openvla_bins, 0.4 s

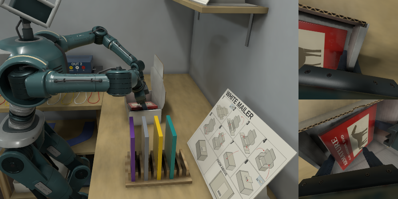R -23 21 1279, 27 62 74, -16 -73 67, 79. L -66 7 1447, -2 90 44, -19 -43 88, 9. Base. Camera 664, 2 -90 -44

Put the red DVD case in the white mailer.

128 146 130 81 131 120 183 128 128 128 128 128 128 15 128 128 128
